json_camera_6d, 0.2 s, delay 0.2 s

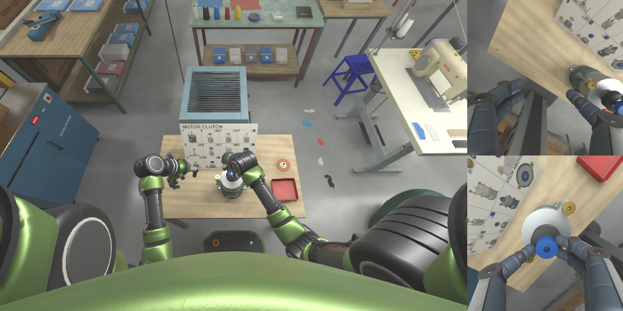R -10 81 897, 0 45 89, 67 66 -33, 30, tips 0 -24 145, 12 24 146, -12 23 147. L -212 106 827, 0 45 89, 87 -45 23, 66, tips 0 42 145, 12 -41 147, -12 -41 147. Base. Head 0 63. Camera 1824, 0 -45 -89
{"right": {"position": [-0.010, 0.081, 0.897], "rotation": [0.738, -0.600, 0.307, 0.674, 0.659, -0.333], "gripper": 0.030, "thumb": [0.000, -0.024, 0.145], "index": [0.012, 0.024, 0.146], "middle": [-0.012, 0.023, 0.147]}, "left": {"position": [-0.212, 0.106, 0.827], "rotation": [-0.500, -0.772, 0.393, 0.866, -0.445, 0.227], "gripper": 0.066, "thumb": [0.000, 0.042, 0.145], "index": [0.012, -0.041, 0.147], "middle": [-0.012, -0.041, 0.147]}, "base": [0.000, 0.000, 0.000], "head": [0.000, 1.098]}

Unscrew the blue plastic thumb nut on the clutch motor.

{"right": {"position": [-0.010, 0.082, 0.897], "rotation": [0.226, -0.868, 0.442, 0.974, 0.201, -0.103], "gripper": 0.025, "thumb": [0.000, -0.019, 0.144], "index": [0.012, 0.020, 0.145], "middle": [-0.012, 0.018, 0.146]}, "left": {"position": [-0.212, 0.106, 0.827], "rotation": [-0.500, -0.773, 0.392, 0.866, -0.446, 0.226], "gripper": 0.066, "thumb": [0.000, 0.042, 0.146], "index": [0.012, -0.041, 0.147], "middle": [-0.012, -0.041, 0.147]}, "base": [0.000, 0.000, 0.000], "head": [0.000, 1.098]}
